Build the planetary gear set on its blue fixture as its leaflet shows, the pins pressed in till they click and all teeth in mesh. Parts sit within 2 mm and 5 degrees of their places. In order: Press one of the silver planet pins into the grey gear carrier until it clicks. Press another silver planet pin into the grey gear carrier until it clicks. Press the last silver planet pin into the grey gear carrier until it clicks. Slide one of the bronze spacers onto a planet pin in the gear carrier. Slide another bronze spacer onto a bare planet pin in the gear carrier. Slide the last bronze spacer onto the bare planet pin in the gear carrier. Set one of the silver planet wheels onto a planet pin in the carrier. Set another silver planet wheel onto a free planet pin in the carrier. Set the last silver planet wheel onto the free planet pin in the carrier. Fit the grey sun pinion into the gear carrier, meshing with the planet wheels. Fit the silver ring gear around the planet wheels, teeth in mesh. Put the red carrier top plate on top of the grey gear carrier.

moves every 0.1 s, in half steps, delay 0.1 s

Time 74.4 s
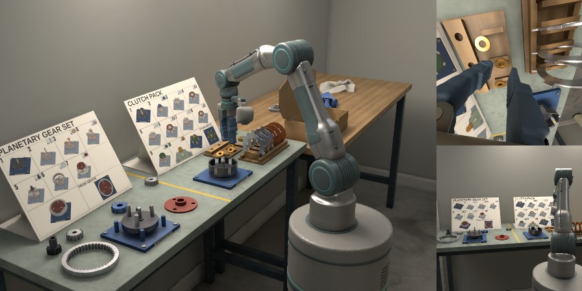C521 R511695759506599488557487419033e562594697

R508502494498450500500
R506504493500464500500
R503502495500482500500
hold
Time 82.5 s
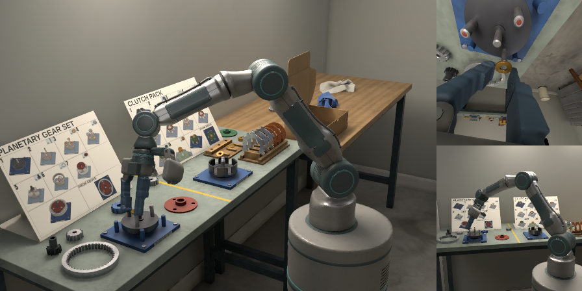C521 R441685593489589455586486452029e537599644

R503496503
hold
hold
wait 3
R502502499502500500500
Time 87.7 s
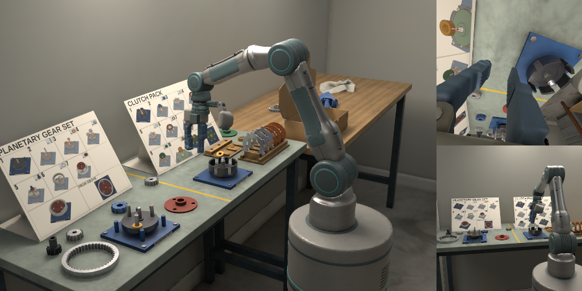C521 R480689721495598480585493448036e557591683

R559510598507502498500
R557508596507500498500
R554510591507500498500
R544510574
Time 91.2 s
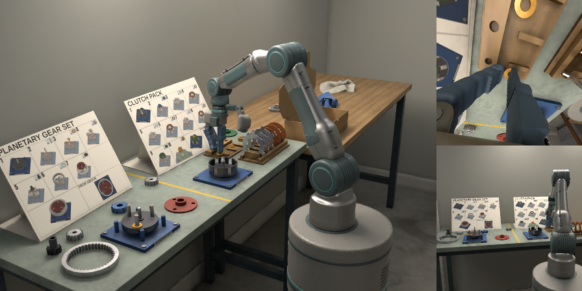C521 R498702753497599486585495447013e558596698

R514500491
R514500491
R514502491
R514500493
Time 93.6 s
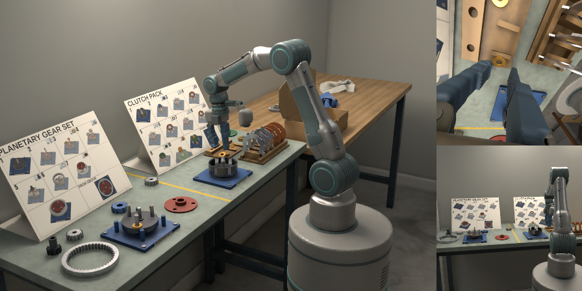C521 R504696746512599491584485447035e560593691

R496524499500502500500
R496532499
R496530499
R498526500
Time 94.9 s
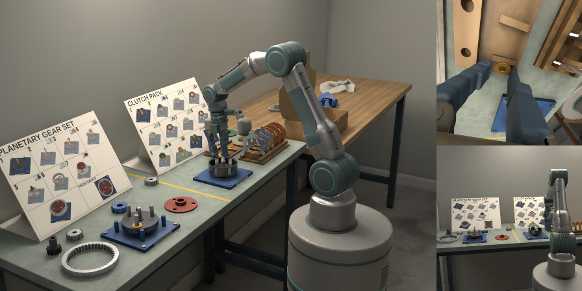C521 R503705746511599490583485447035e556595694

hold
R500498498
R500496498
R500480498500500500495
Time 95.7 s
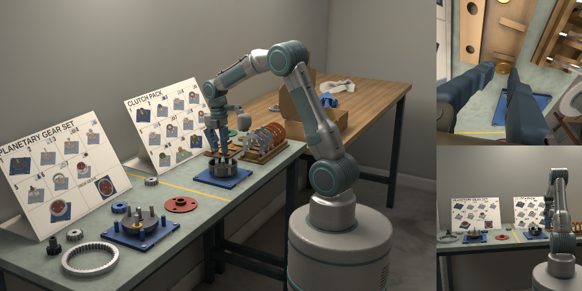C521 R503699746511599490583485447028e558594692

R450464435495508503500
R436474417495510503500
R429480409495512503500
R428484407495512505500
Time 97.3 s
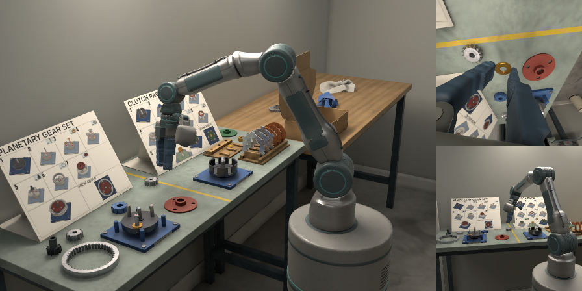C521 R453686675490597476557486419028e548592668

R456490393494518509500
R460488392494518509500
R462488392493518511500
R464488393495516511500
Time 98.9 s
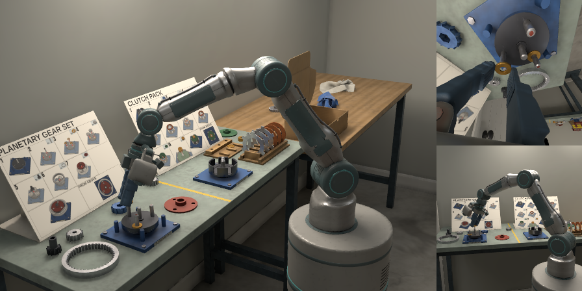C521 R429685609468592476532486406028e540597645

hold
R506496501
R505496503
hold
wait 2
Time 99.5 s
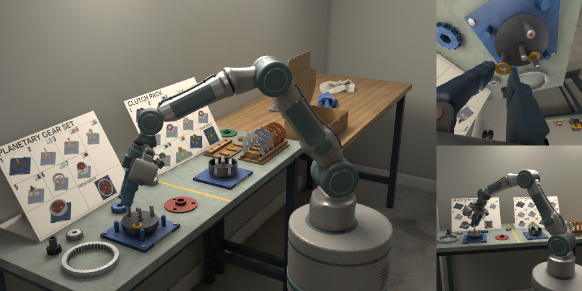C521 R430685610468592475532486406028e540597645

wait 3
R501502502
R500508502498500500500
R500514502
R502514500
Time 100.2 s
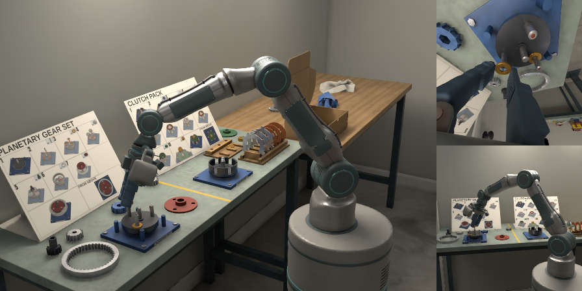C521 R429686610469592475532485406028e540597645

R504516499
R504520499
R504524499
R504520501
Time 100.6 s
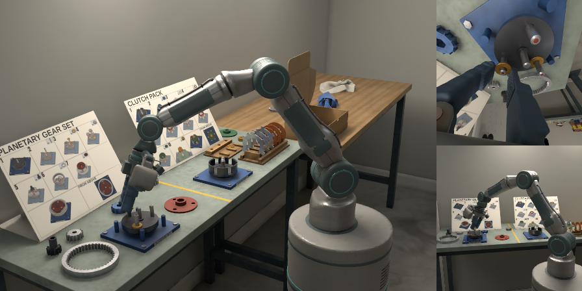C521 R430691610469592475532485406028e538598645

R504514501
R502508500
R502504499
hold
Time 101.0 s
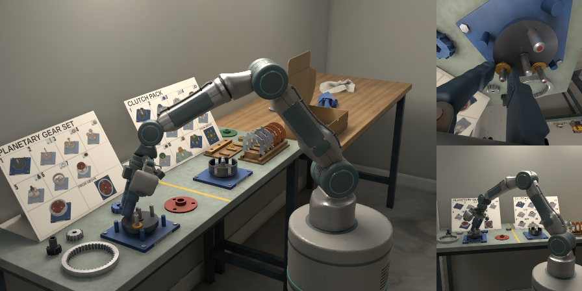C521 R430694610469592475532485406028e537599645

hold
hold
R502496500500500502510
R502496500500500502508
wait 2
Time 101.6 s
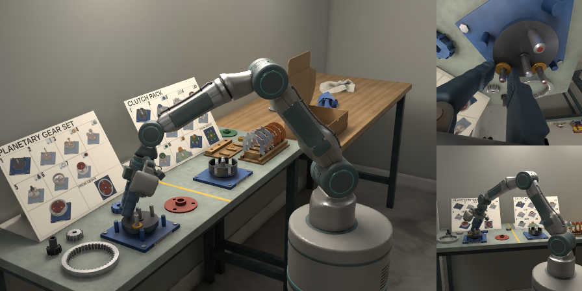C521 R430694610468591475532485406029e538598645

hold
hold
R504488501
R504470499
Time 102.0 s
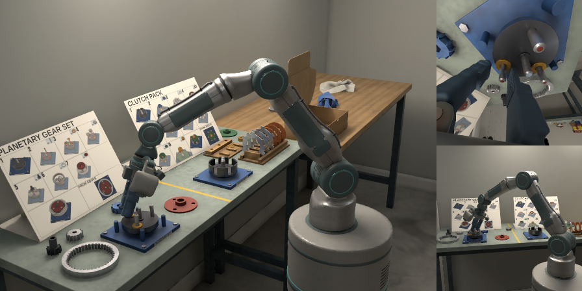C521 R430694610468591475532485406036e538598645

R505450503500504500500
R507438514500510498500
R513442540500520498500
R521454575500534498500
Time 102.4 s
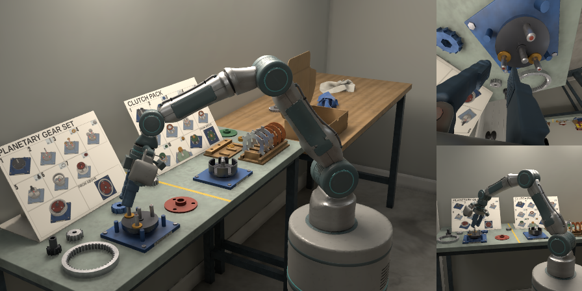C521 R430684611468592476527485405036e541596646

R530474600503546497500
R533488613503556495500
R533500613501560494500
R532506608501562494500
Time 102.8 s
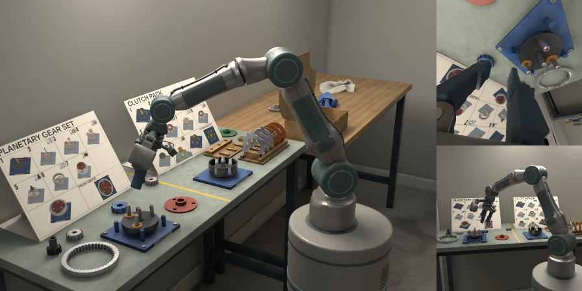C521 R436680632464593489493486401036e549591650

R531508604501562494500
R530508598502564492500
R529508593502564492500
R528506591499562494500
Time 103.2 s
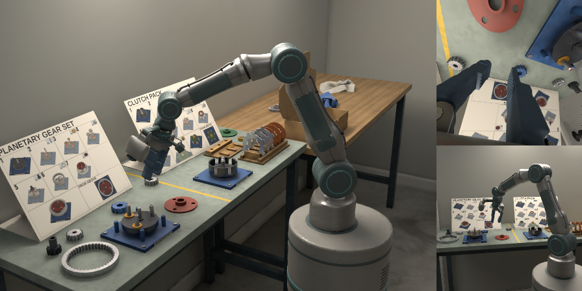C521 R441682650467594503456487411036e553589654

R531506587499562494500
R533506586499562494500
R532506580499564496500
R533506578497564495500
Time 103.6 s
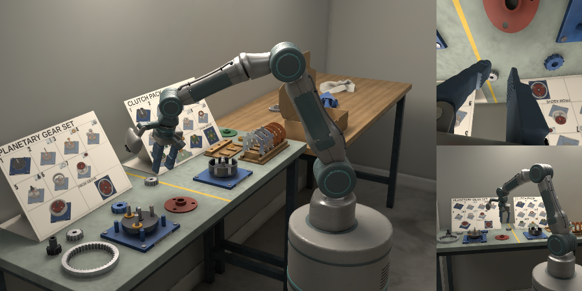C521 R446684668475596515421489439036e553589657

R535506576497562495500
R535506576495562495500
R536506574495562497500
R536506572497562497500
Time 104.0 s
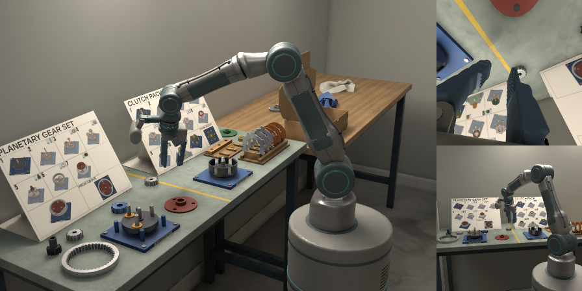C521 R454685686488597521401491486036e552590661

R539504569497562497500
R539504569494562499500
R539504569494562499500
R541506569494562499500
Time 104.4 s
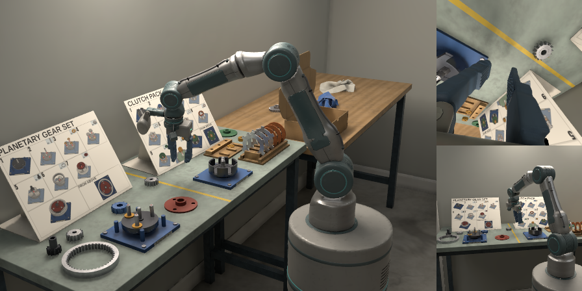C521 R461687701499598519405493530036e550591667

R541506567496562501500
R543506568496562501500
R546504566496560501500
R545506568495560503500
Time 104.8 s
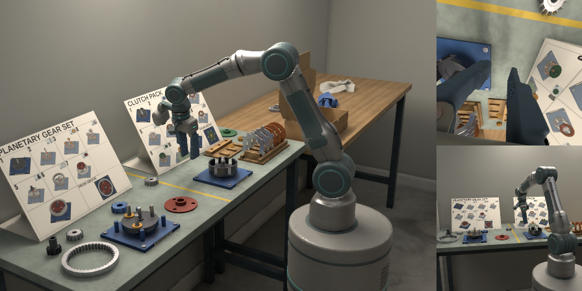C521 R469689715506599514428495569036e550592673

R547506569495562503500
R549506569495562503500
R551506572495562503500
R553506572497562503500
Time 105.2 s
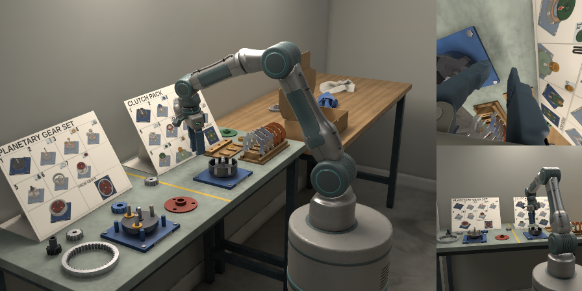C521 R479690729509599506465497594036e551593680

R556508575499562504500
R559508580499560506500
R562508585499560506500
R565508590499558506500
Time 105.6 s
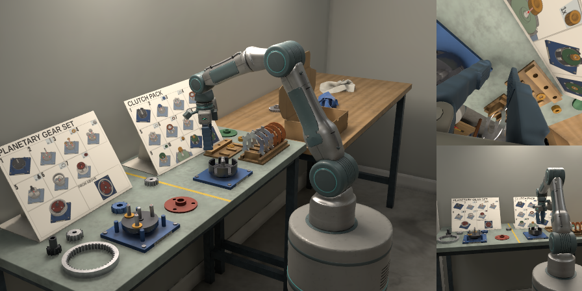C521 R490693746506600500509499600036e555594687

R565510588499554504500
R563512583501546502500
R550510567501534502500
R534508547502520500500
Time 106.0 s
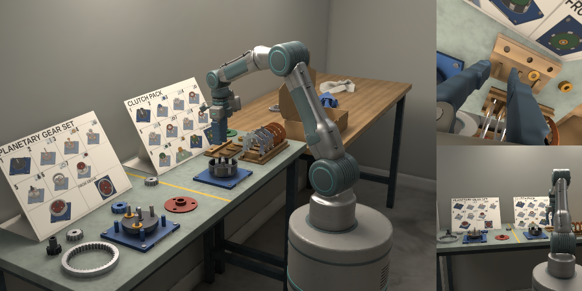C521 R502695762503600497541501591036e559595696

R519506525502510500500
R506502508
hold
hold
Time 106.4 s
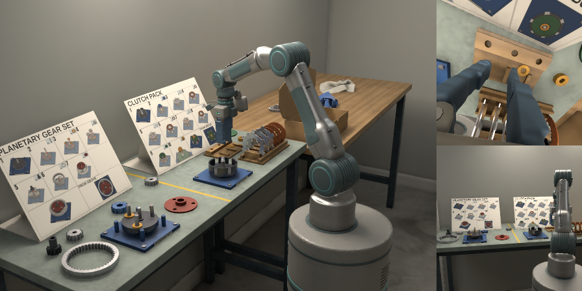C521 R506697769502600498550501586036e560597700

R500498498
hold
hold
R499498496
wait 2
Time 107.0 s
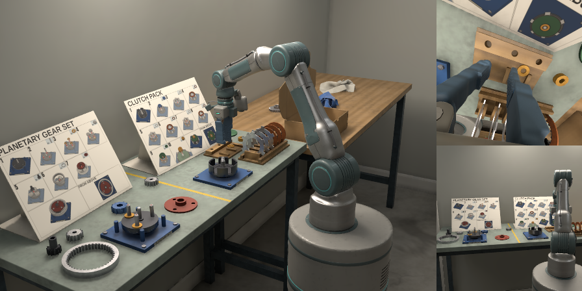C521 R506697769502600498550501587036e560597700

hold
R501496496500500500477
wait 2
R500498498
hold
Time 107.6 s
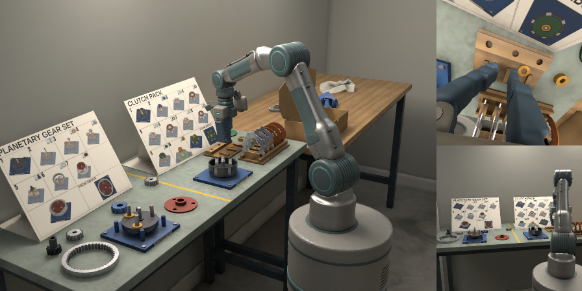C521 R506697769502600498550501587012e560597700

hold
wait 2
R500510498
R498524500
R498528500500500498500
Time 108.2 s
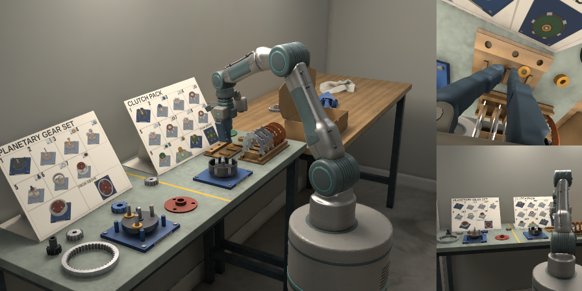C521 R506698769502600498550501587013e560597700

R499522498
R496512499
R493502502
R488498505
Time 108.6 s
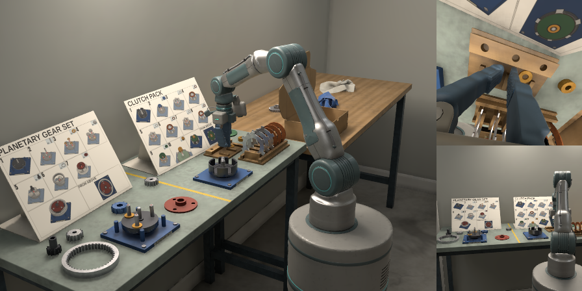C521 R505703769503600498550500587013e558599702

R489496504
R493498502
hold
R500498498
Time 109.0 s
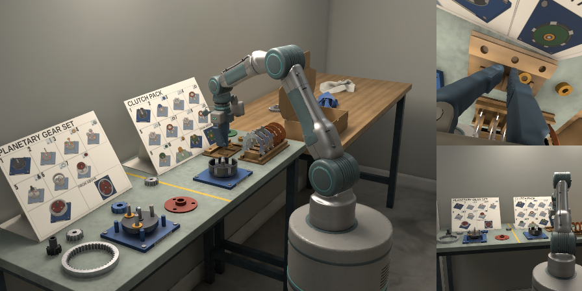C521 R503703770503600498550500587013e557600703

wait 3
R513496507502502500500
R523496516
R529498523
R525502526
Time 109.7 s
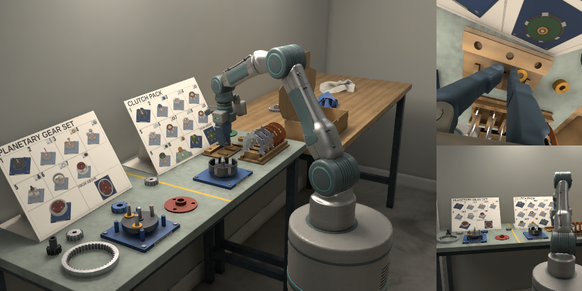C521 R506703773503600499551500586013e558600703

R514508518
R507510506
R506506493
R509502488
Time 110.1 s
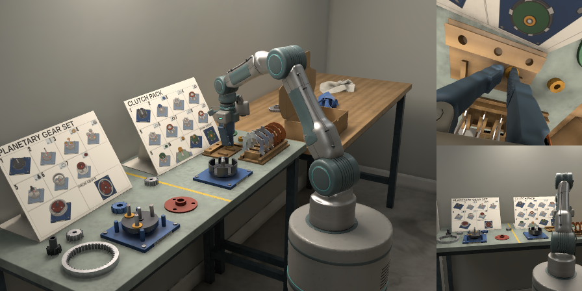C521 R509705776503600498551500586013e559601706

R510500486
R512500484
R514502485
R518502484
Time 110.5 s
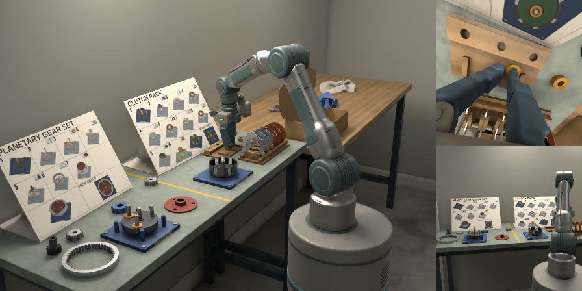C521 R511705774503600499551499586013e560599704

R520502484
R520502484
R520502484
R520502484
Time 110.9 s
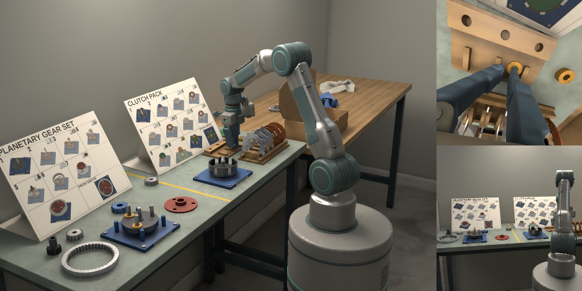C521 R514705772502600499551499586013e562597702

R522502485
R520502484
R515502489
R506500493
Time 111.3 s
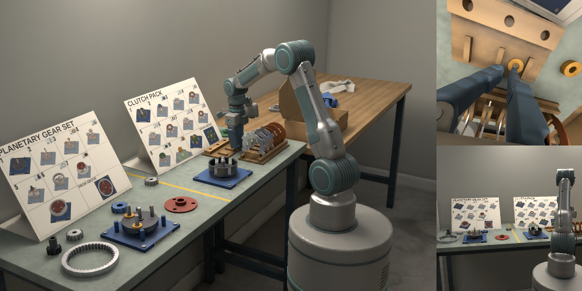C521 R518704769503600499551500586013e564595700

R498490500
R491480504
R476472513
R467474519
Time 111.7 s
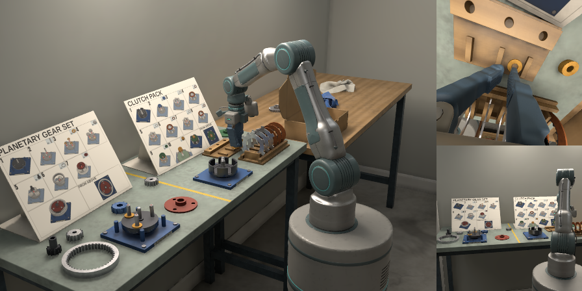C521 R517702770503600499551500586013e564595700

R464480520
R474486514
R486490507
hold
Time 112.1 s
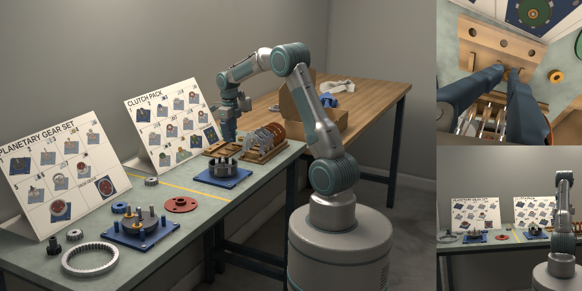C521 R510699774503600499551500586013e561598703

hold
hold
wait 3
R493504502506502510500
R487510509510502517500
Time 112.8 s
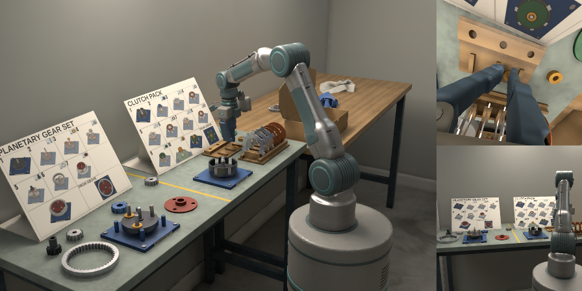C521 R510699774503600499551500586013e561598703

R487514509512504519500
R490518508510504517500
R495518503
R500516498
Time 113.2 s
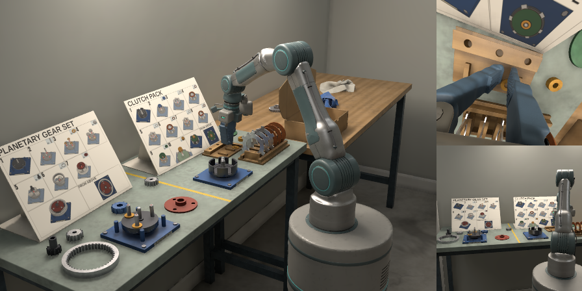C521 R508702776491599506553500585013e563596701

R506510493
R511502488
R515496487
R515496487
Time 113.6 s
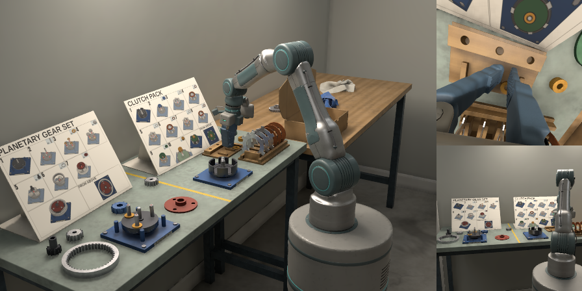C521 R509705775490599506553500585013e563596701

R515498487
R515498487
R511496490
R508498492
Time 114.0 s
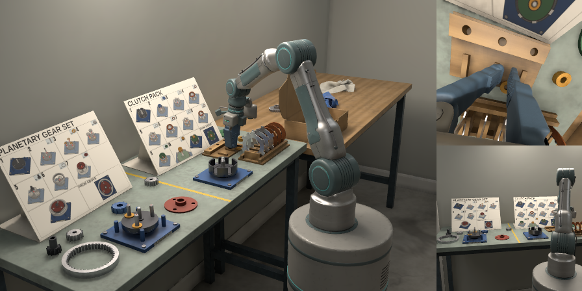C521 R512705773490599507553500585013e565594699

R505498495
R505498495
hold
hold
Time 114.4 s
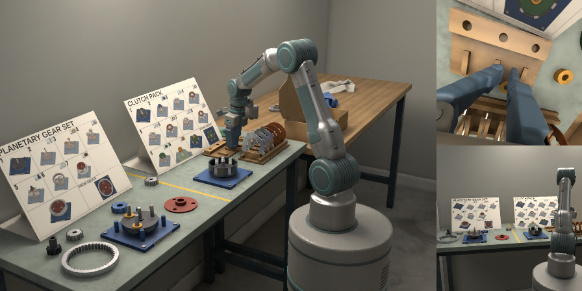C521 R513705773490599506553500585013e566594699

hold
hold
hold
R498492500500500502500
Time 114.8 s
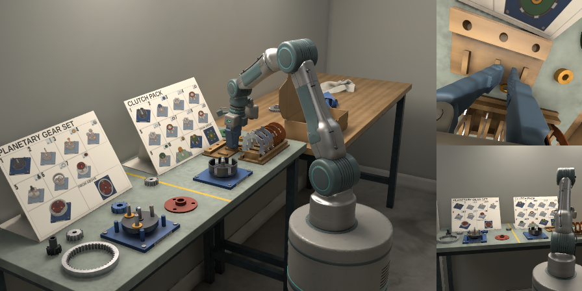C521 R513705773490599506553500585013e566594699

R494486501
R496476501502500500500
R500466498501500496500
R515464495502500490500
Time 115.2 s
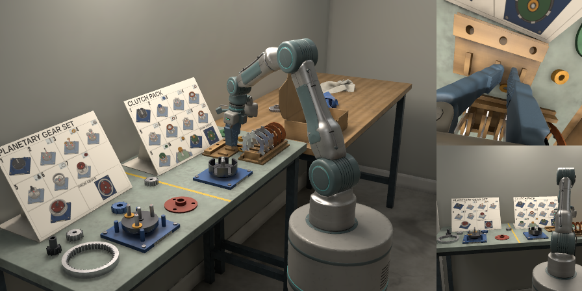C521 R512702773490599507553500585013e566594698

R532470493502502482500
R552484490502502476500
R562496488503502472500
R556500489502502476500
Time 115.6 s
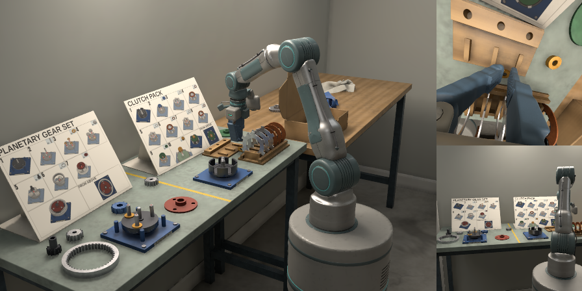C521 R519698772503600508553492584013e567592695

R539500491502502484500
R522498495500500492500
hold
R502498499500500498500
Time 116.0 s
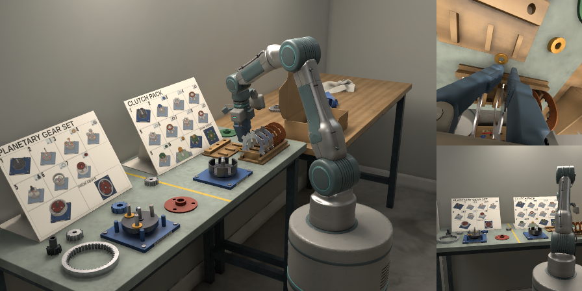C521 R527698771513599509553486584013e568592694

R501498496
hold
hold
hold
R500498498500500500522
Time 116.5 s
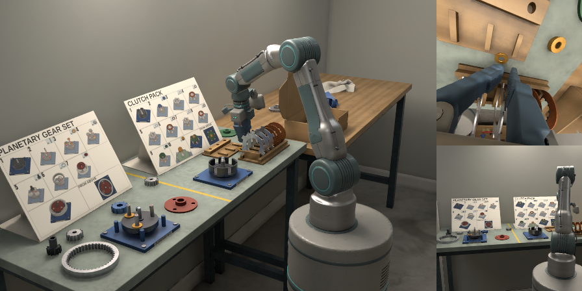C521 R527698771513599509553485584013e568592694

hold
hold
hold
hold
hold
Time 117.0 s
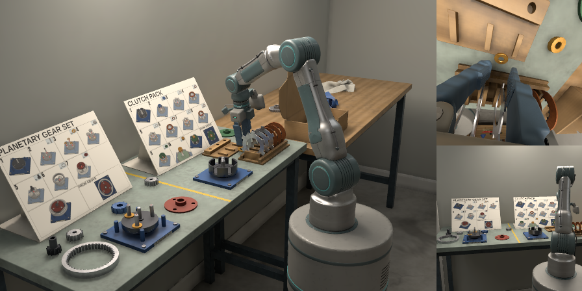C521 R527698771513599509553485584035e568592694

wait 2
R499512498501498502500
R497526497
R497532497501498502500
R497526497
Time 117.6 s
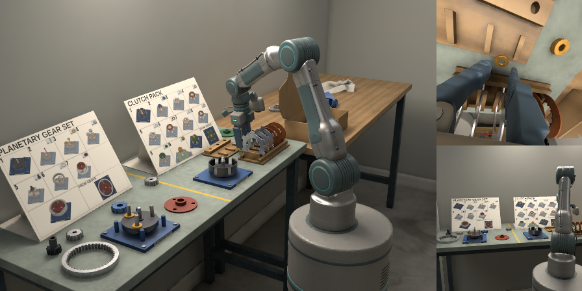C521 R526702771512599509552486584035e567592695

R499522498
R499518498
R501510496
R501502496
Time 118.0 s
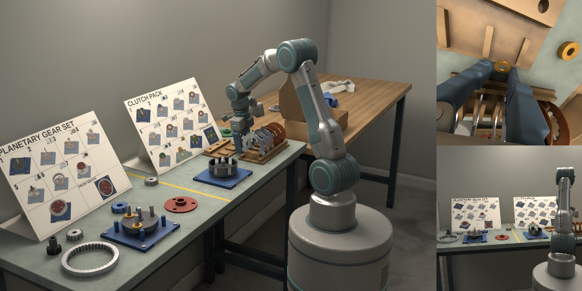C521 R526707771512599510552486584035e566593697

hold
hold
R500496498502500500490
hold
hold
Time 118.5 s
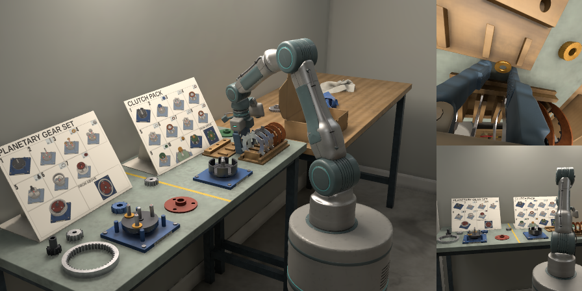C521 R526707771512599510552486584035e566593697

hold
R500496498
R500484498500500500495
R497470497
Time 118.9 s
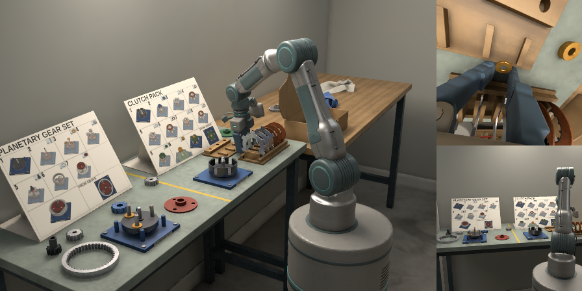C521 R526707771512599510552485584028e566593697

R480452497
R460442495500498500500
R437438479499490498500
R425440460499482498500
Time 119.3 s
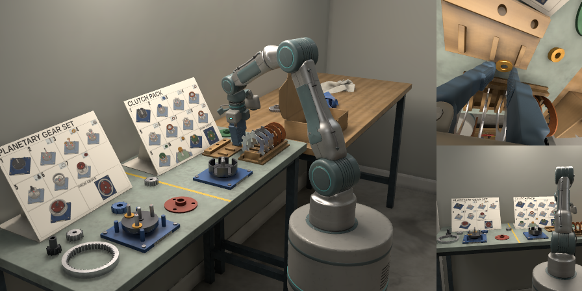C521 R520697770512599510551485585027e566592695

R424452432499466496500
R432466414497454495500
R443480404497444495500
R449486404497440495500
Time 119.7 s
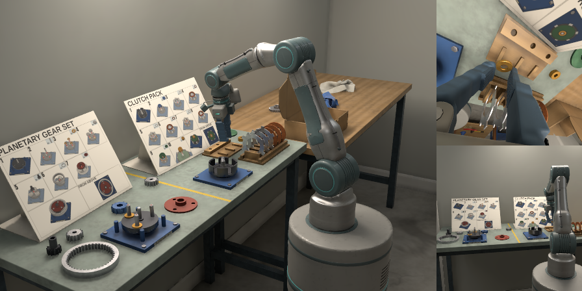C521 R505689756513598512526485595027e563591688

R452486406498438493500
R453488413499438494500
R456490418499438494500
R459490422499438494500
